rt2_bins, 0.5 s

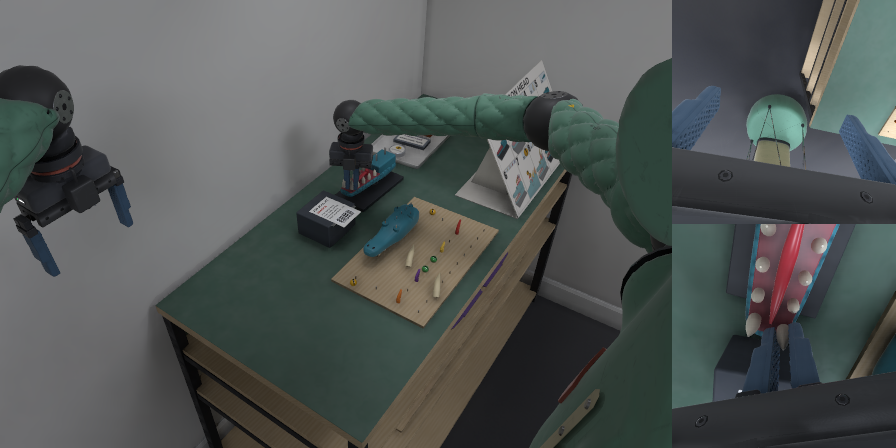R 878 -650 85, 0 0 -100, -90 -44 0, 11. L 783 115 499, 0 0 -100, 0 -100 0, 110. Base. Camera 153 374 1007, 46 -60 -65, -81 -58 -4

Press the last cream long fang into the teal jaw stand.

0 128 128 125 128 128 128 255 128 128 128 128 128 128 0 128 128 128
